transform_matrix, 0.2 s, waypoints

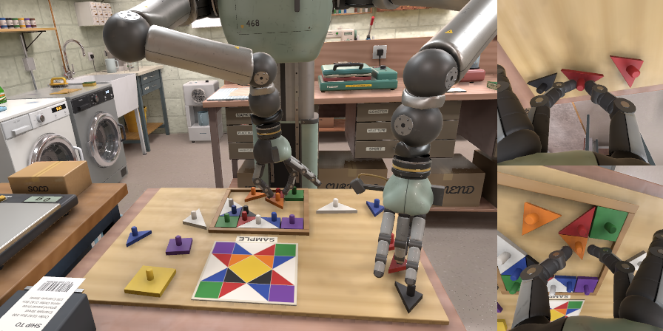R 314 19 847, -3 10 -99, -31 95 10, 22, tips 0 -21 145, 23 100 132, 0 18 147, -23 100 132. L 561 269 848, 10 -3 -99, -95 30 -11, 10, tips 0 15 145, 23 -101 131, 0 -12 147, -23 -101 130. Base. Camera 1147 122 1243, -91 -19 -36, -18 98 -6
right matrix: -0.951 -0.306 -0.034 0.314 -0.308 0.946 0.099 0.019 0.002 0.104 -0.995 0.847; gripper: 0.022; thumb: 0.000 -0.021 0.145; index: 0.023 0.100 0.132; middle: 0.000 0.018 0.147; ring: -0.023 0.100 0.132
left matrix: -0.302 -0.948 0.103 0.561 -0.953 0.300 -0.029 0.269 -0.003 -0.107 -0.994 0.848; gripper: 0.010; thumb: 0.000 0.015 0.145; index: 0.023 -0.101 0.131; middle: 0.000 -0.012 0.147; ring: -0.023 -0.101 0.130
base: 0.000 0.000 0.000

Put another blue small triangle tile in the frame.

right matrix: -0.951 -0.306 -0.034 0.315 -0.308 0.946 0.098 0.016 0.002 0.103 -0.995 0.864; gripper: 0.023; thumb: 0.000 -0.022 0.145; index: 0.023 0.103 0.130; middle: 0.000 0.019 0.147; ring: -0.023 0.102 0.130
left matrix: -0.302 -0.948 0.100 0.558 -0.953 0.301 -0.032 0.266 0.000 -0.105 -0.994 0.869; gripper: 0.000; thumb: 0.000 0.012 0.144; index: 0.023 -0.097 0.133; middle: 0.000 -0.009 0.145; ring: -0.023 -0.098 0.133
